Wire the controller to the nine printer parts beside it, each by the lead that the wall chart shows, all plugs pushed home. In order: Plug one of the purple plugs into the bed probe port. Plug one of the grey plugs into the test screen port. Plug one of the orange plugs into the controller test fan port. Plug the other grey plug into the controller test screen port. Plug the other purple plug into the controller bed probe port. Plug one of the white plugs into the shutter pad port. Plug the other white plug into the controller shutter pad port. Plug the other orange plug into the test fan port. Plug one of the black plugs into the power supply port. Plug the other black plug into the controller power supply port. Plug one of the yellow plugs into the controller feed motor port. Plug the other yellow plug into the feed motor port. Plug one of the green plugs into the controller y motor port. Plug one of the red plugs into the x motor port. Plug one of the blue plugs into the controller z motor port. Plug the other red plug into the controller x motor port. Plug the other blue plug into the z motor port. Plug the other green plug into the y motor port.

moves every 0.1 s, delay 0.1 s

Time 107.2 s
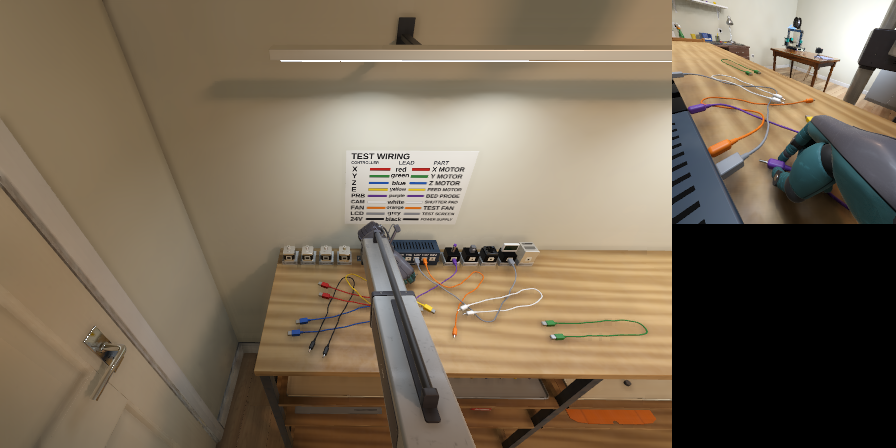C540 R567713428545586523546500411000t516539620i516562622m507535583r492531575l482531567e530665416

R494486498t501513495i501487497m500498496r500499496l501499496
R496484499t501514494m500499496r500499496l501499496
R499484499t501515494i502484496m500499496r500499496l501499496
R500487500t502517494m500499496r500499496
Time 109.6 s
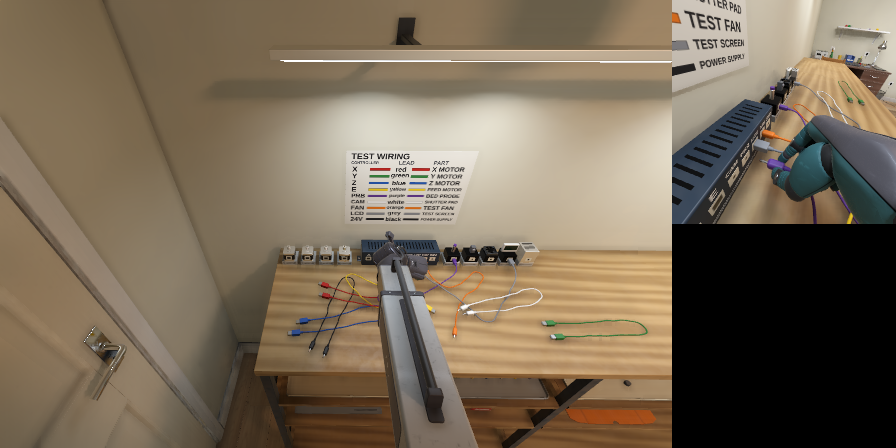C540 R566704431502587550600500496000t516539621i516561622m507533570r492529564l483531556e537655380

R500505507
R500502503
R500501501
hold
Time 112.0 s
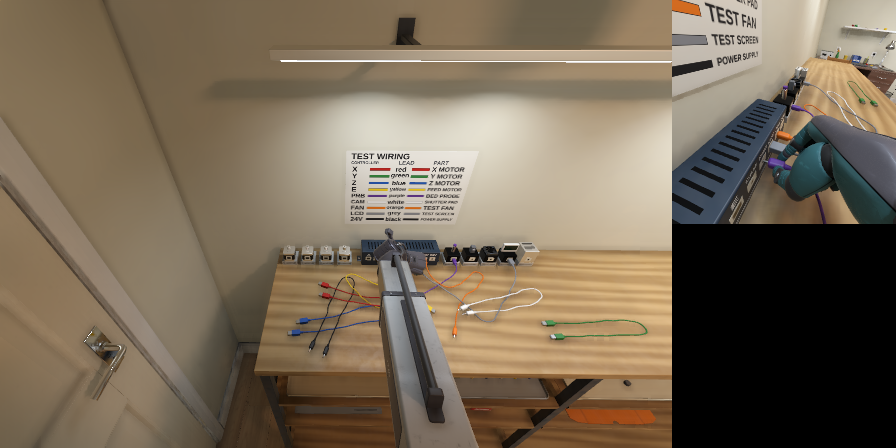C540 R567706438501586550600500499000t516541620i518563623m507533570r492529564l483531556e538658387

R499502507
R499502508
R499502509
R498502510
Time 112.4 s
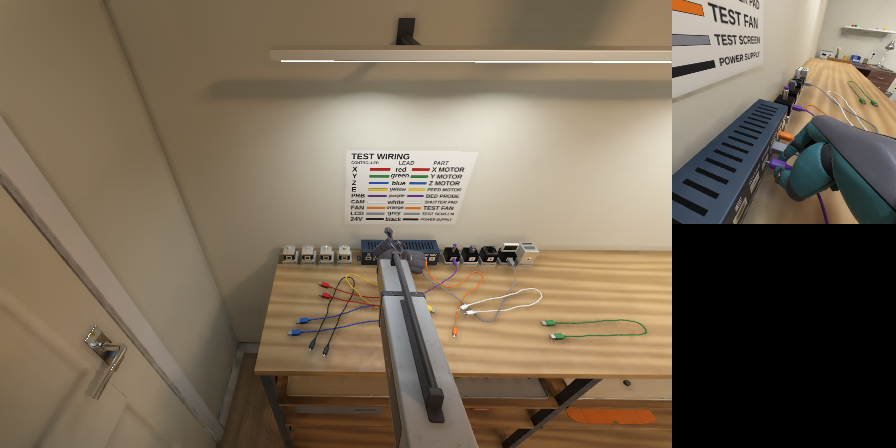C540 R567706440501586550600500498000t513542620i516563622m507533570r492529564l483531556e538658389

R499503510
Rt510528484i506470488
hold
Rt509526485i505472489
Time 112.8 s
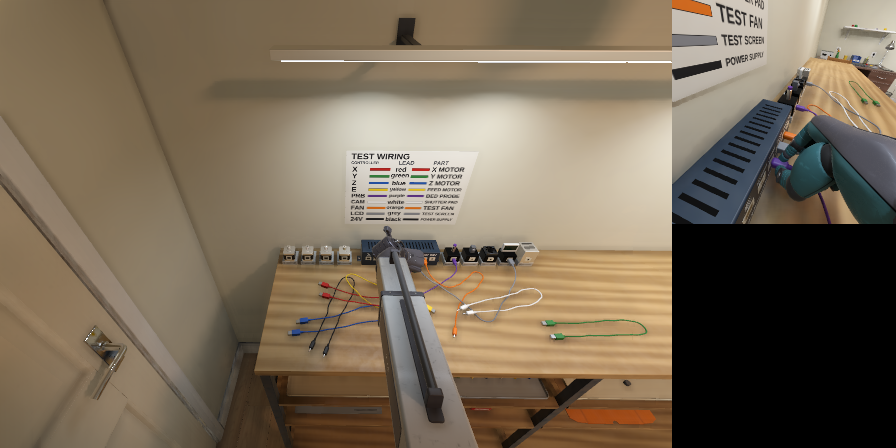C540 R566703441501586550600500498000t513543620i516561622m507533570r492529564l483531556e537655390

R500502505
Rt510525486i505473490
hold
hold
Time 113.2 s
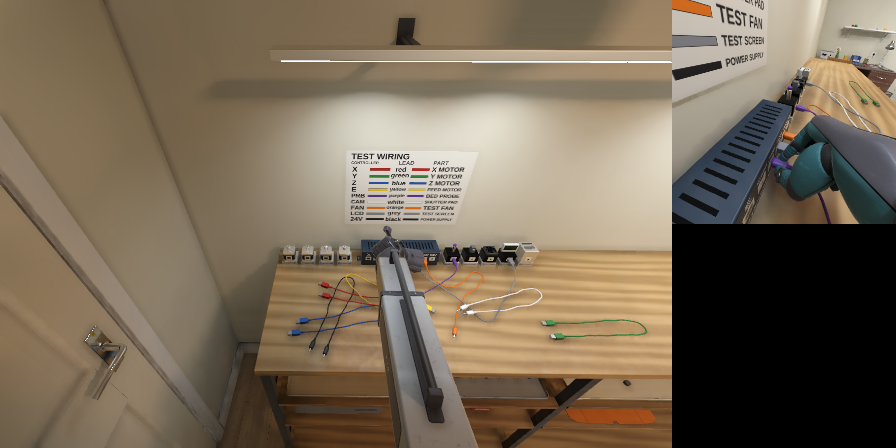C540 R566706441501586550600500498000t514543620i516562622m507533570r492529564l483531556e538658390

R501502504t505513494i502485496r500500499
R501502503t499500500i500499500r500500501
R502502502i500499500r499500500
R502499499t500500499i500499500r500500499
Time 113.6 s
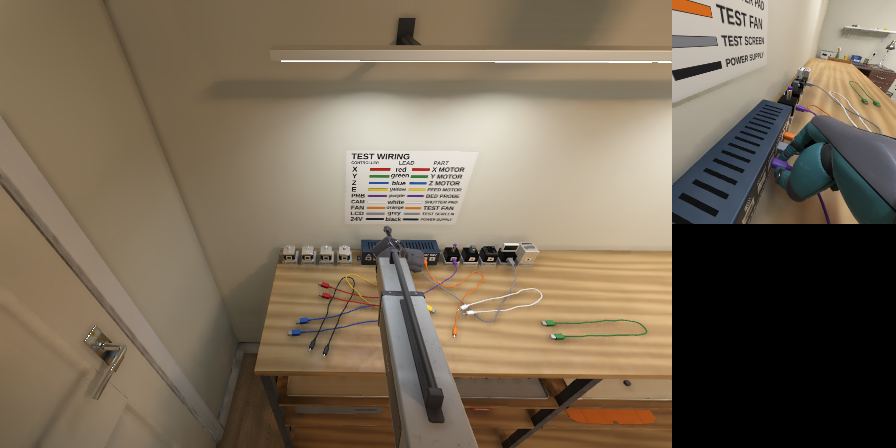C540 R566706441501586550600500499000t513541620i515564622m507533570r492528565l483531556e538658390

R502488493500499500500t501501499i500501500r500500499
R503476488500498500500t501501499
R507475485500494500500t501498499i500504500
R512482483500489500500t501494501i500502500m500500505r500500503l500500505
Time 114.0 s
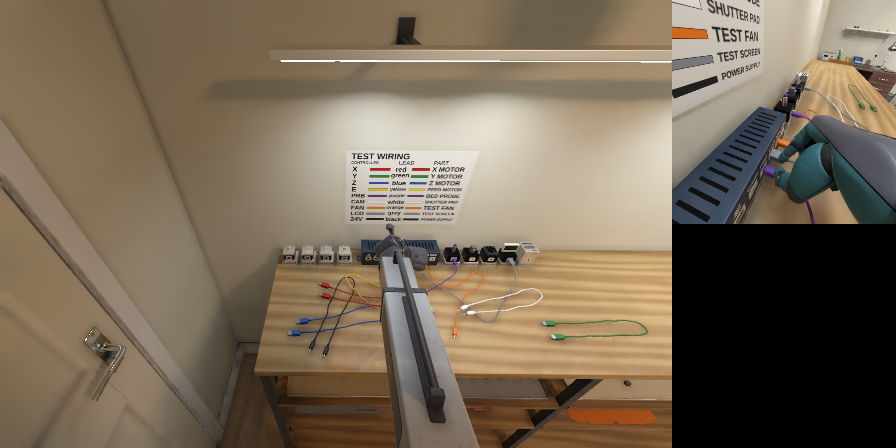C540 R567699437499586550600500501000t513540620i516564623m507533570r492528565l483531557e539653385

R521491480500482500500t501490501i500504500m500501505
R528497477500475500500t501490502i500504500m500502511r499502509l500501510
R532500476500472500500t501492501m500501506r499501506l500500505
R533501476500471500500i499501500m500501504
